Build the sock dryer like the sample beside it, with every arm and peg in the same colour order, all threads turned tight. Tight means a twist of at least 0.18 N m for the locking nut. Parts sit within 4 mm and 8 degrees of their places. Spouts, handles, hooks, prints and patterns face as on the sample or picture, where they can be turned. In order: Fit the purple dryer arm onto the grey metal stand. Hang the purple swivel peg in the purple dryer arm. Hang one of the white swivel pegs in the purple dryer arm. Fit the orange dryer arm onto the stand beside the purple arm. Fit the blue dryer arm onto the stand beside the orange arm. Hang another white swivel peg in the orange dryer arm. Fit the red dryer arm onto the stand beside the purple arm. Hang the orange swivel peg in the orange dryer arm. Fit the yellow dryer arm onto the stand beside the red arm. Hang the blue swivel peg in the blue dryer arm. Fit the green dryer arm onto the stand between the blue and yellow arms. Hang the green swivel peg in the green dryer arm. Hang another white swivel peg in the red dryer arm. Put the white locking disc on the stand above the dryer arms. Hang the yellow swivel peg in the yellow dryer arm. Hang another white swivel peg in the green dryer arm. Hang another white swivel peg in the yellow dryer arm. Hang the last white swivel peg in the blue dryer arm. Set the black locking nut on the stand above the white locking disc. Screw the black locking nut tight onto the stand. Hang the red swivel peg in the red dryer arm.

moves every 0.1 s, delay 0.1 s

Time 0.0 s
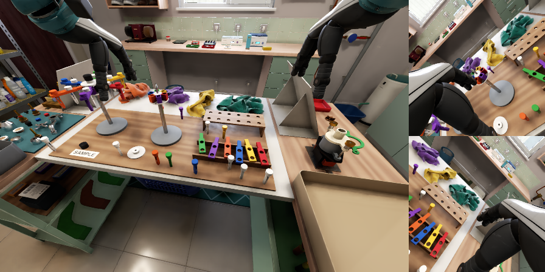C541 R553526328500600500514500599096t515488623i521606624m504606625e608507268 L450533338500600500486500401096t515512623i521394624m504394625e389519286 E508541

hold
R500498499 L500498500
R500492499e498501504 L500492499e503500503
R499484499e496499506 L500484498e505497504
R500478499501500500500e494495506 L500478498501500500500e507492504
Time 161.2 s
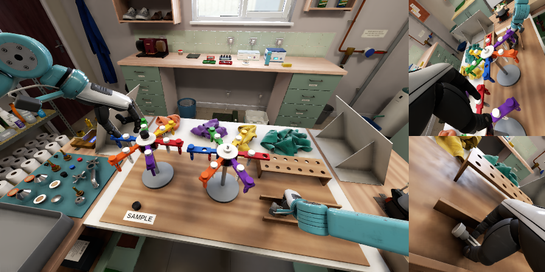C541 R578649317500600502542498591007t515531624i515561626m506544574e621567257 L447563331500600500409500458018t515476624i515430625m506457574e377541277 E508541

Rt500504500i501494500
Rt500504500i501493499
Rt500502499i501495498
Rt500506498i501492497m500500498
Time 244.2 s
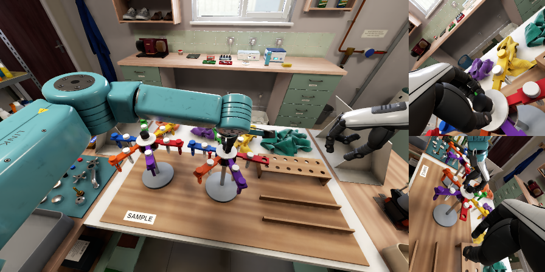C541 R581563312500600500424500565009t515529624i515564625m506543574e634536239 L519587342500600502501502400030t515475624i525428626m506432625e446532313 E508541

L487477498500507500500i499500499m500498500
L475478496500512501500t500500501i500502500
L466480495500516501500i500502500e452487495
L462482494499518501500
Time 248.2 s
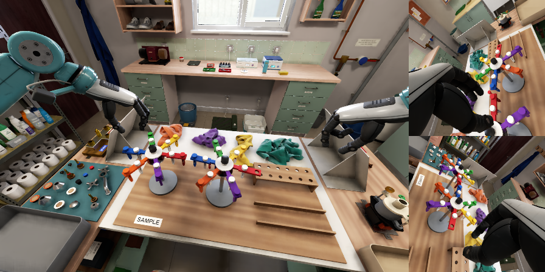C541 R582563318500600500424500565009t515529624i515564625m506543574e631549249 L448563337499600500409499459038t515479625i524427625m506427625e381547284 E508541

B501500495
B503499486
B505498476
B507497466
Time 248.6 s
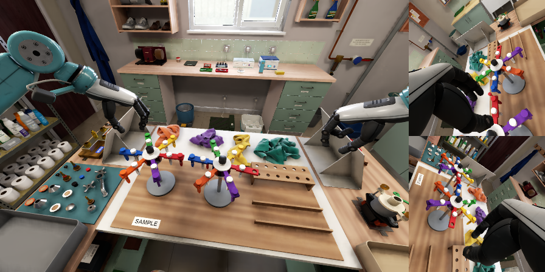C541 R582563318500600500424500565009t515529624i515564625m506543574e631549250 L448563337500600500409499459038t515479625i524427625m506427625e381547283 E508541

B509496456
B511495448
B512494441
B513493434
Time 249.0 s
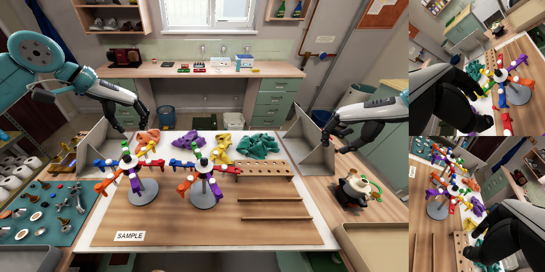C541 R582563318500600500424500565009t515529624i515564625m506543574e630549251 L448563337500600500409499459038t515479625i524427625m506427625e380547281 E508541

B514493429
B515493425
B515492423
B515492423
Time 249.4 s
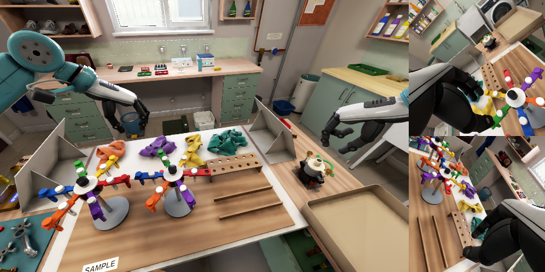C541 R582563318500600500424500565009t515529624i515564625m506543574e630549252 L448563337499600499409499459038t515479625i524427625m506427625e379547280 E508541

B515492424
B515493425
B514493428
B513494434
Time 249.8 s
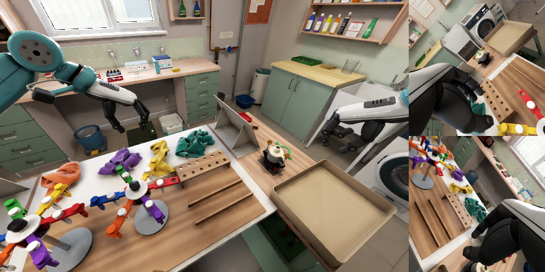C541 R582563318500600500424500565009t515529624i515564625m506543574e630549251 L448563337499600499409499459038t515479625i524427625m506427625e379547280 E508541

B512494440
B511495447
B509496455
B507497464
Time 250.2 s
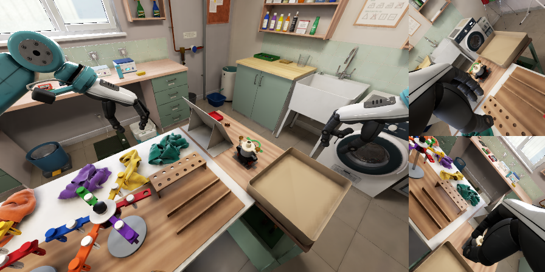C541 R582563318500600500424500565009t515529624i515564625m506543574e630549250 L448563337499600499409499459038t515479625i524427625m506427625e380547282 E508541

B505498474
B504499485
hold
hold
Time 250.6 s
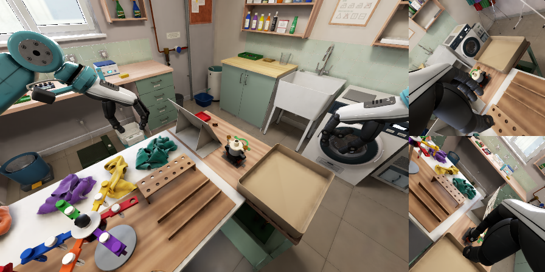C541 R582563318500600500424500565009t515529624i515564625m506543574e631549249 L448563337499600500409499459038t515479625i524427625m506427625e381547284 E508541

hold
hold
hold
hold
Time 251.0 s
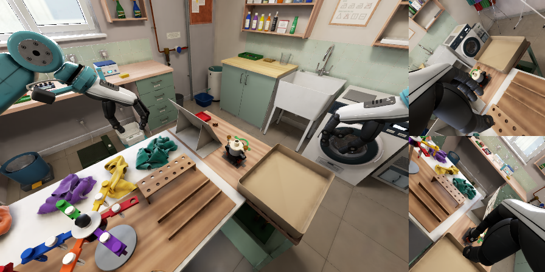C541 R582563318500600500424500565009t515529624i515564625m506543574e631549249 L448563337499600500409499459038t515479625i524427625m506427625e381547285 E508541

hold
hold
E503500
E520500
E549500
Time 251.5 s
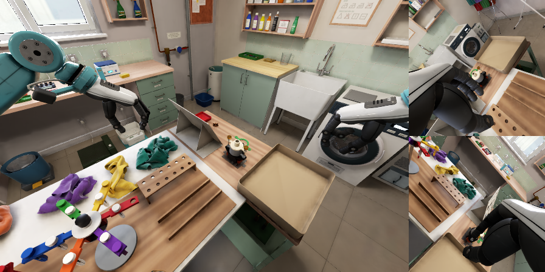C541 R583563317500600500425500566009t515529624i515564625m506543574e631549248 L449563337499600500408499460038t515479625i524427625m506427625e382547285 E508541

E582500
E610500
E626500
E627500
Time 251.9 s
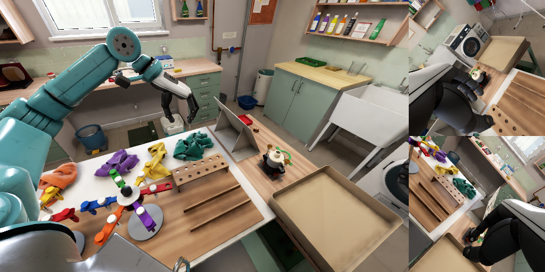C541 R608563282500600500453500588009t515529624i515564625m506543574e629549200 L491563349499600500400499495038t515479625i524427625m506427625e409547324 E529541

E612500
E583500
E548500
hold
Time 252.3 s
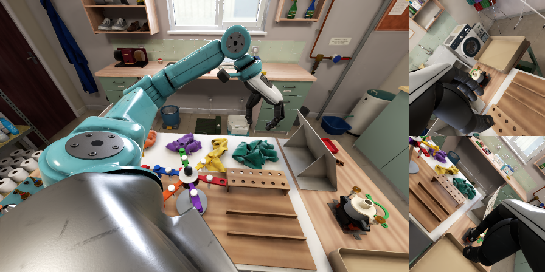C541 R621563229500600500497500600009t515529624i515564625m506543574e603549146 L545563341499600500409499540038t515479625i524427625m506427625e461547355 E556541

hold
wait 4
Lt500501500
Lt500505501i499494502m500507497
Lt499516501i496482502m499518485
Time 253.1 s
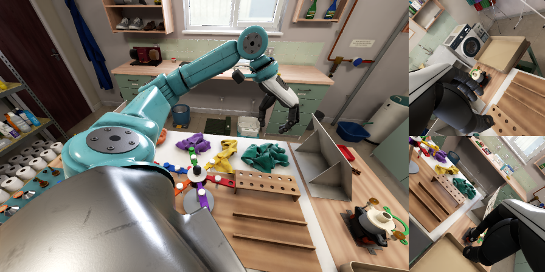C541 R620563223500600500502500600009t515529624i515564625m506543574e599549141 L550563339499600500411499545038t515479625i524427625m506427625e467547357 E558541

Lt500526500i495475500m499527466
Lt500526497i494476496m500522460
Lt501517497i495486496m501510468
Lm501503487
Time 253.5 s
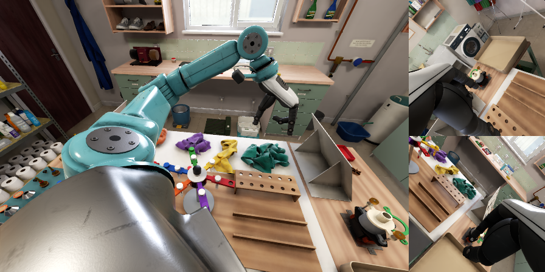C541 R620563223500600500502500600009t515529624i515564625m506543574e599549141 L550563339499600500410499545061t515504625i519400626m505455591e467547357 E558541

Lm501500494
Lt500501500m500499497
hold
hold
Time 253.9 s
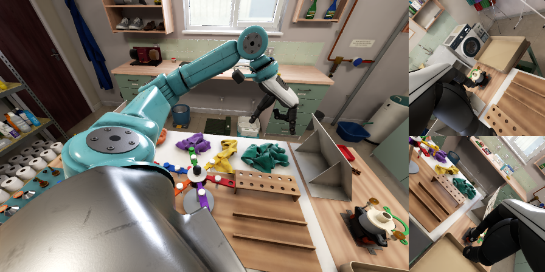C541 R620563223500600500502500600009t515529624i515564625m506543574e599549141 L550563339499600500410499545070t516512623i516397625m506457575e467547357 E558541

hold
L494508507500501500500t500497501i500505501
L487517514499502500500t500491501i500510501
L479527522499503500500t500488501i500511500
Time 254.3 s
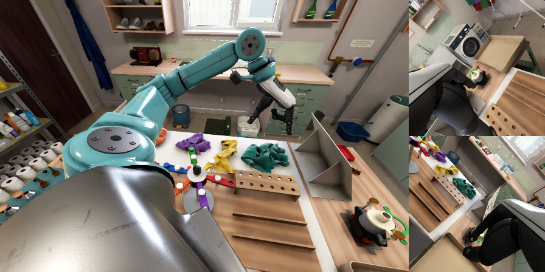C541 R620563223500600500502500600009t515529624i515564625m506543574e598549141 L548565341499600500411499545066t515510624i516401626m506456574e466548357 E558541

L474533527499504501500t499488500i499507499
L472536529498504501500t499489500i499508499
L473537529498504501500t500488500i500511500
L473538529499504501500t500488500i500511500
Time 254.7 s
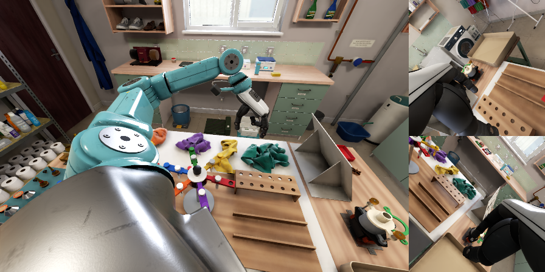C541 R620563223500600500502500600009t515529624i515564625m506543574e599549141 L538579352499600497413500550045t515495624i515414625m506456574e453548354 E558541

L473538530499503501500t500489500i500512500
L473539529499502500500t500490500i500510500
L473540528499502501500t500491500i500505500
L474541528498501501500t500499499i500504499
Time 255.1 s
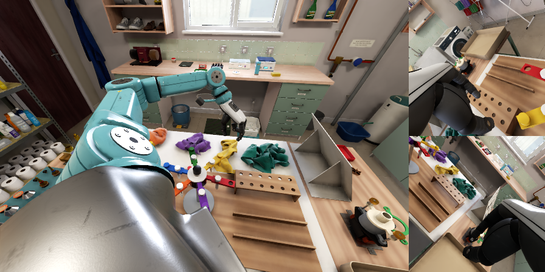C541 R620563223500600500502500600009t515529624i515564625m506543574e599549141 L526596364498600495416501554024t515481625i515428626m506456574e445547352 E558541

L476542527498500501500t502487497i502517496m500500498
L477543525499498501500t501498500i500502500m501500500
L477543524499497501500t501491499i501507499m500500499
L477544523498496502500t499503501i499493501m500500501
